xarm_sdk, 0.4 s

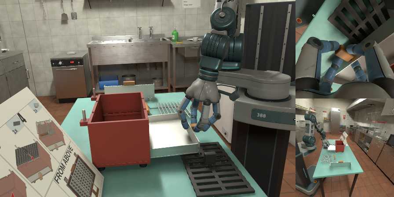R 286 -213 61, 10 -18 -98, 47 -86 20, 42, tips 0 -30 157, 18 0 155, 0 31 157, -18 0 155. Base. Camera 1006 -55 400, -86 -39 -31, -40 91 -4
arm.set_servo_cartesian([286.4, -212.6, 61.0, 168.3, -0.1, 28.4])
arm.set_gripper_position(222)
arm.move_thumb(0.0, -30.0, 157.1)
arm.move_index(18.5, 0.0, 155.2)
arm.move_middle(0.0, 31.0, 157.4)
arm.move_ring(-18.3, 0.0, 155.2)
base.move(0.0, 0.0, 0.0)

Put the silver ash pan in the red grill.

arm.set_servo_cartesian([302.8, -242.8, 56.0, 165.3, -0.2, 28.5])
arm.set_gripper_position(143)
arm.move_thumb(0.0, 2.0, 139.1)
arm.move_index(-6.5, 0.0, 139.2)
arm.move_middle(1.0, -15.0, 125.4)
arm.move_ring(8.7, 0.0, 137.2)
